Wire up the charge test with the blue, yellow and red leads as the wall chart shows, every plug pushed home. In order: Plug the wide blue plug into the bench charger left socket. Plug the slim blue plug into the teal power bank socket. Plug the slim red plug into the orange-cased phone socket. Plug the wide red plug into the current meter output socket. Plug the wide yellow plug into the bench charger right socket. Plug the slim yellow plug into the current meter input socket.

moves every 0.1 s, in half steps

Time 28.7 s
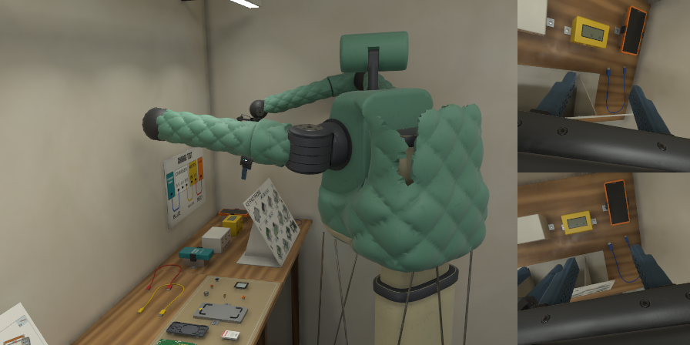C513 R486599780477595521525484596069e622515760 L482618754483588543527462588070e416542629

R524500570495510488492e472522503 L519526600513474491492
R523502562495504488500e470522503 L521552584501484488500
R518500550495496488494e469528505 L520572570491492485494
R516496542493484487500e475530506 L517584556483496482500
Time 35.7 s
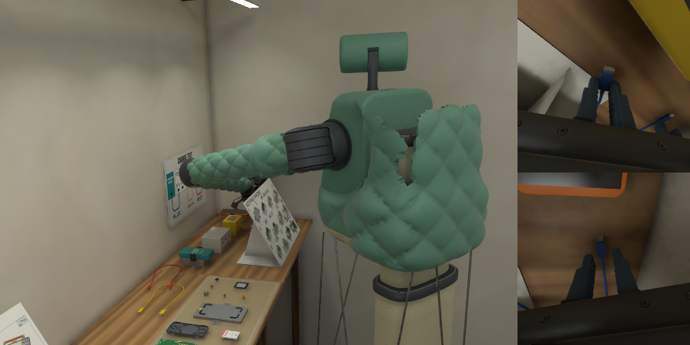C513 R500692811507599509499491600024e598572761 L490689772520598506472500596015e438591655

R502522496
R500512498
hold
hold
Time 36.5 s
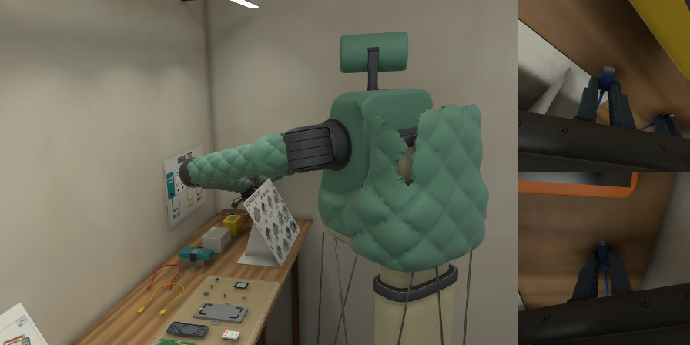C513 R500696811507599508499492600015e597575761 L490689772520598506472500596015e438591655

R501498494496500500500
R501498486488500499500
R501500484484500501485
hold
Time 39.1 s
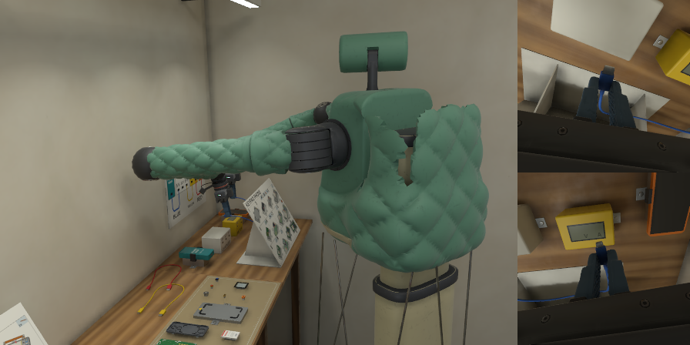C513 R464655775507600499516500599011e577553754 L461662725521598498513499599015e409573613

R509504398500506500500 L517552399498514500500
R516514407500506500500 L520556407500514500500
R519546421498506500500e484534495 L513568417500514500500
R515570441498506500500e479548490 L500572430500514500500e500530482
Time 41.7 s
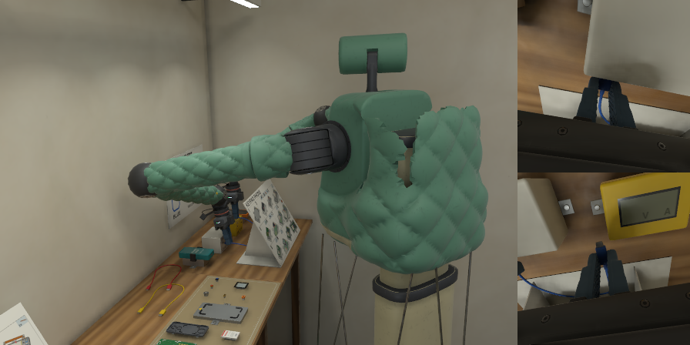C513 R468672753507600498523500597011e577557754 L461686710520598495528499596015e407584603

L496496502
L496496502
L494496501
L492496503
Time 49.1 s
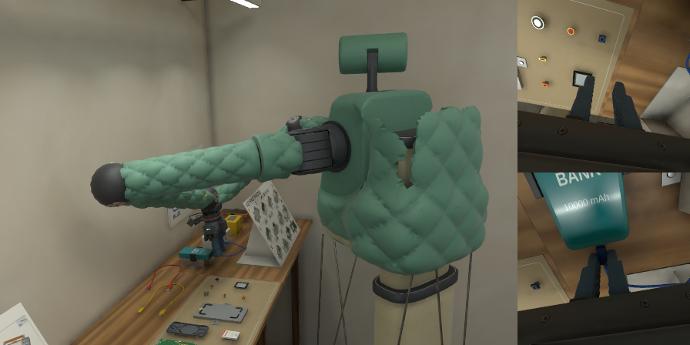C513 R451686678506600498527500596011e543565730 L459669643520598494527500596025e403571537

R494498503
R492498503
R490498505
R490498505
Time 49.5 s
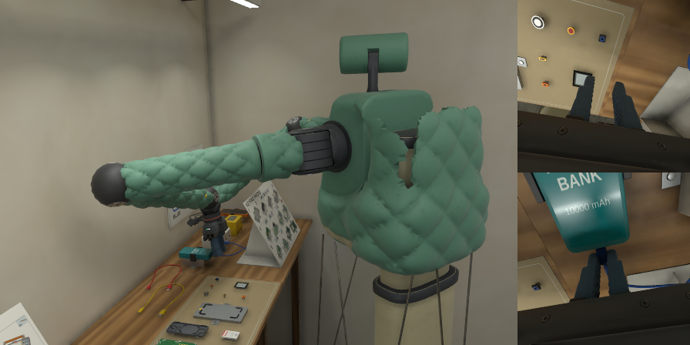C513 R450686678507600498527500596011e543566729 L459669643520598494527500596025e403571537

R490498503
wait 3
R496498502
R494498503
hold
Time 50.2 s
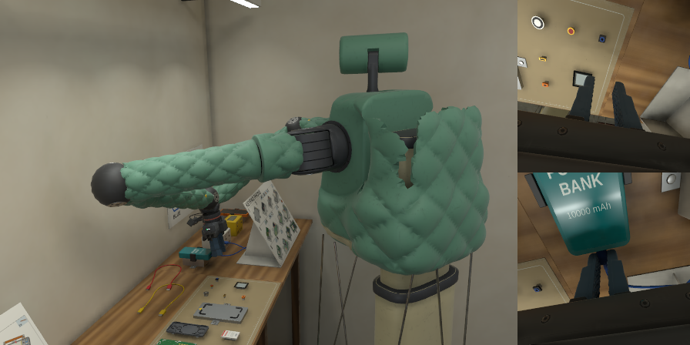C513 R449686679507600498527500596011e542566729 L459669643520598494527500596025e403571537

hold
R496498502
R500498500
R502498500
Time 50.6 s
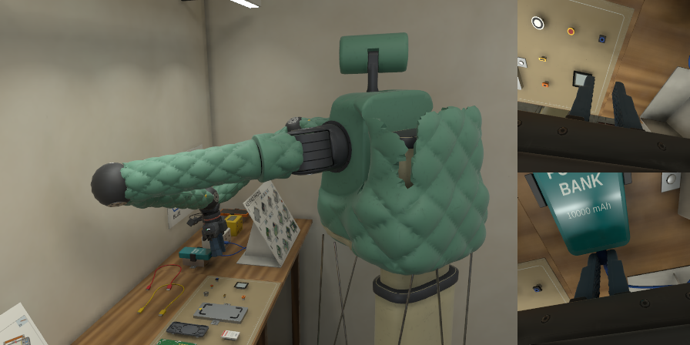C513 R449686679507600498527500596011e542566729 L459669643520598494527500596025e403571537

R506498499
hold
hold
R506496499500500500510
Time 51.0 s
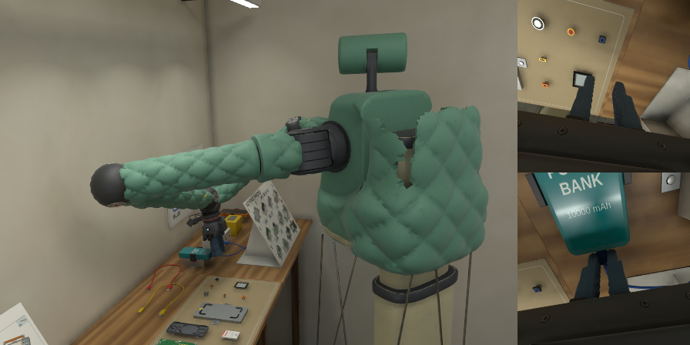C513 R449686679506600498527500596011e543566730 L459669643520598494527500596025e403571537

hold
hold
hold
R502494500
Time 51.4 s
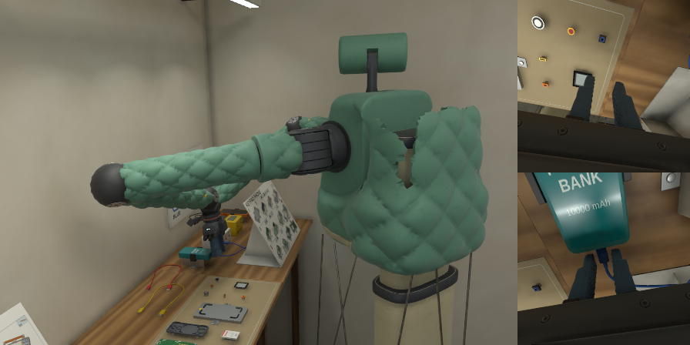C513 R450686678506600498527500596021e543565730 L459669643520598494527500596025e403571537

R502478500e493496493 L502490500504496502500
R502458500e494478495 L498478500506492503500
R495440508506494505500e492468495 L492462503512484505500
R489438515511486507500e493464493 L483452511513476509500
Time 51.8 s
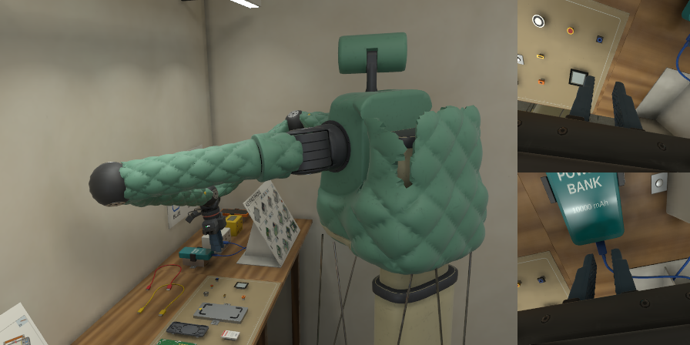C513 R448678680504600501524498597021e543559730 L457664643517598501519495598025e404569533

R482444520515480509500 L474452516513470509500
R478454524515478511500 L468456521513466509503
R476460526515478513500 L462470523513466511500
R471454528517478514503 L458480524513468513500
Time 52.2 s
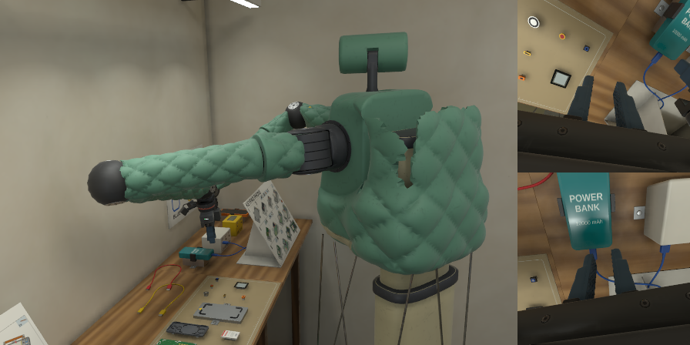C513 R443669685495599512510489599021e543550730 L450657648508599513496487599028e406566527

R461440533517474516500e489460485 L455494526515478515500
R451432536517472518500 L455508528517486518500
R458438538515470517500 L455510530517490518500
R475454536513470517500 L453502532515488515500
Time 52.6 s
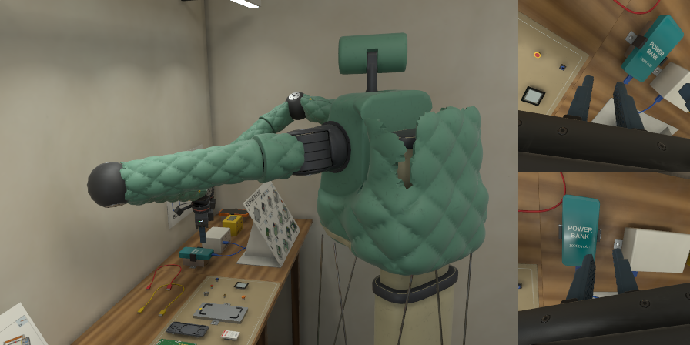C513 R434657692480596520492478597024e544540729 L440658654495597524488475596028e406567526

R497478534511472515500 L455494530513480513500
R513494533511474515500 L453490532511472513500e494500524
R521502538511474517500 L451490532511468513500e492498525
R521500540508472519500 L449490532511466513500
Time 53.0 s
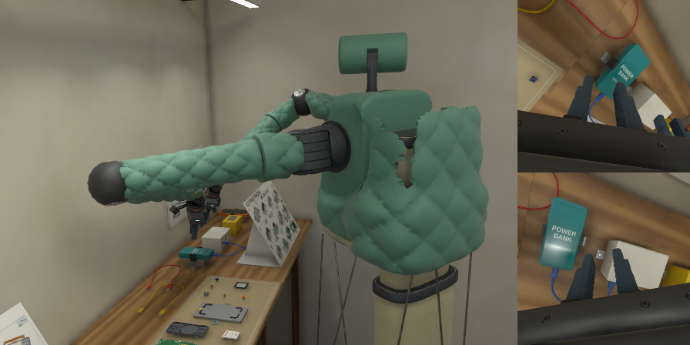C513 R436656700465591521476469592024e550536734 L429657660482594530472466590028e405567529

R520500546508470519500e541506534 L447492529511466515500
R518496548508470519500e539506532 L447492529509468517500
R515494539507476517500 L458494522507476515500
R513496529505482512500 L471494515505482510500
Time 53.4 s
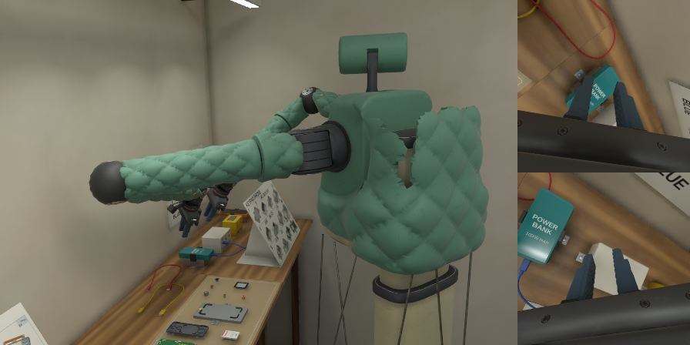C513 R439656709451585518463461584024e560536741 L419656666466589529458458580028e404568534

R509496515 L483496507503490506500
R504496504500496502500
hold
hold
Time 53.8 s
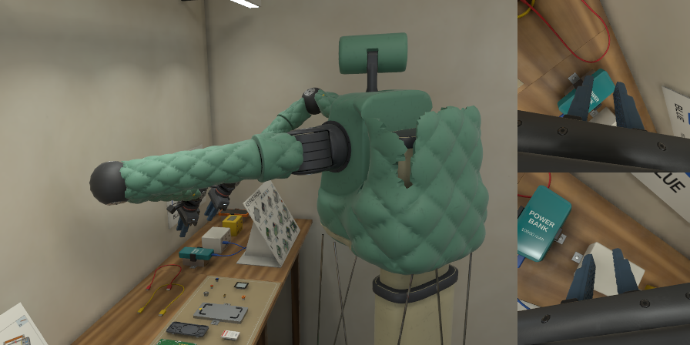C513 R439656710449584517461460583024e563536743 L417656666464589529456456579028e404569535

hold
hold
L506496501
hold
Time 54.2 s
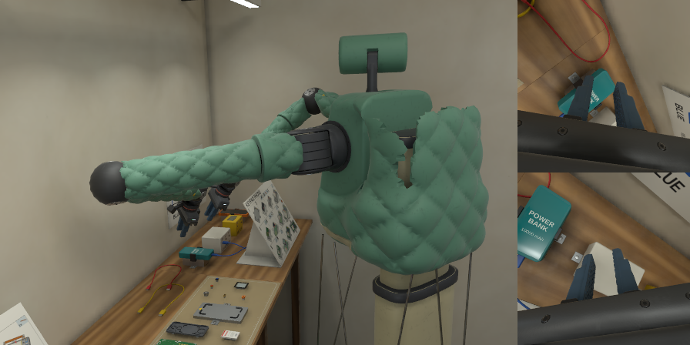C513 R439656710449584517461460583024e563536743 L417656667464589529457456579028e404569535

hold
R504496498
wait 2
B500502504
B500507517
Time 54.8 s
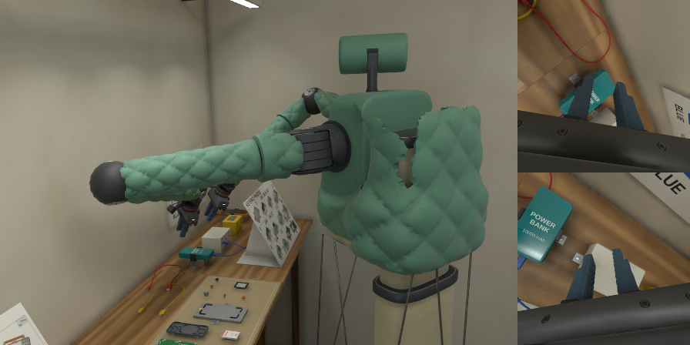C513 R439656710449584516461460583024e562536743 L417656666464589529456456579028e404569534

B501515535
B501521551
B501525559
B500527562
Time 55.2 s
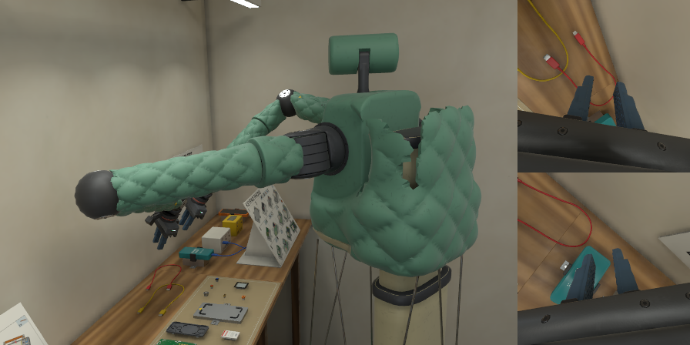C513 R413656678447584508448460576024e534536732 L398656632460589523444456571028e406569504

B500523554
B501518543
B501511526
hold
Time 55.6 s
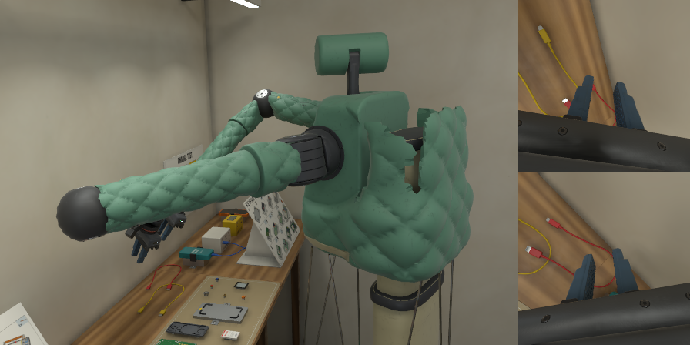C513 R399656656447584503441460570024e512536722 L389656608458589520438456565028e410569479

hold
hold
hold
R499498492 L499500494
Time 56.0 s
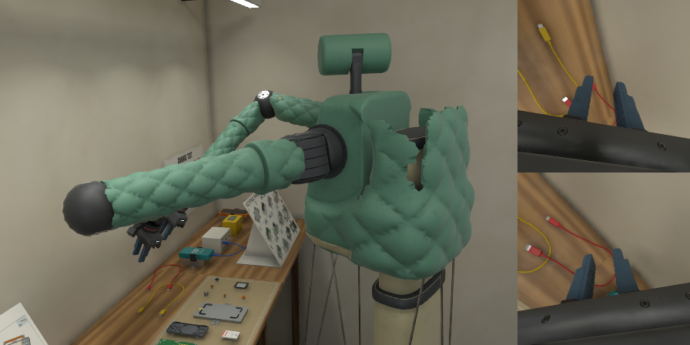C513 R400656657446584503441460570024e510536720 L390656609458589519438456565028e410569478

R504492496500498496500 L511498507501494494500
R510486503501494492500 L526496522499486490500
R516480505501492486500 L539496536495480486500
R520478506502490482500 L547500540496476482500
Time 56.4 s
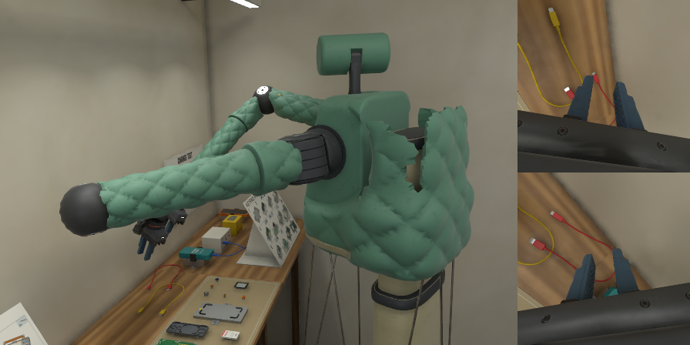C513 R401653657453588501435464567024e510532719 L395656614464592514428463558028e407570484

R520476506504484482500 L545504536498474478500
R520478506504480482500 L538508527502472478500
R521480508504478482500e496498496 L530520519504472478500
R523484508506482482500 L525534512504474478500
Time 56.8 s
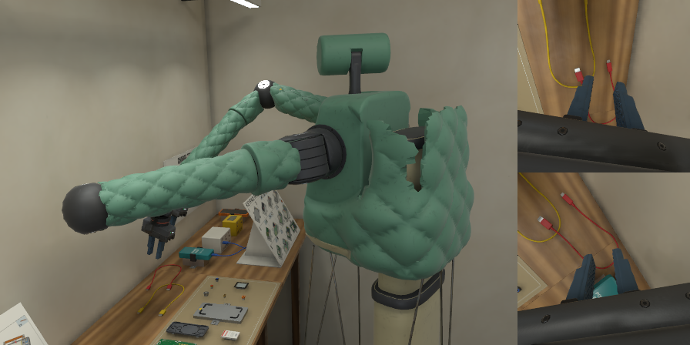C513 R405649659464593498423472557024e511526718 L402660619476597509413475542028e403573493

R526490506508486481500 L523548514504474478500e489518531
R524494504508492481500 L522554518504474478500
R526496504508492483500 L522554520506472480500
R526496504507490485500 L520552518506472480500
